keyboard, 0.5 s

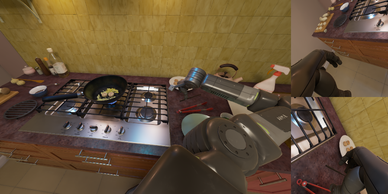R 238 430 503, 30 95 7, -19 -1 98, 33, tips 15 13 124, 15 80 125, 7 43 74, -10 41 66, -22 39 59. L -486 347 -21, 0 100 0, 72 0 -70, 68, tips 15 -5 125, 24 -88 125, 7 -89 126, -10 -41 66, -22 -39 59. Base. Head -46 42. Camera 571, 0 67 74, 100 0 0

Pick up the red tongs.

R> d78 f45 s10 q2 l2
